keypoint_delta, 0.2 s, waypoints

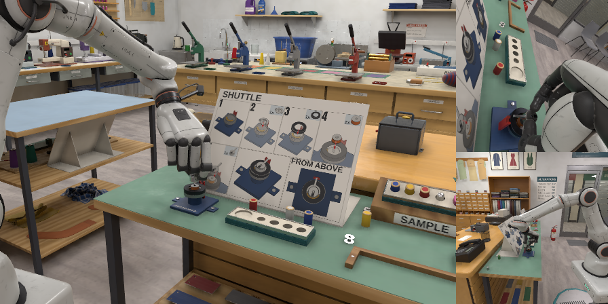R -79 375 937, 3 100 -3, 53 -4 -84, 7, tips 24 46 155, 25 84 156, 9 64 89, -14 60 80, -31 59 72. Camera 447, 1 31 95, 100 -2 0

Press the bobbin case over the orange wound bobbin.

R506505491494498509486502521t501514494i502488494m500500500r500500500l501500500
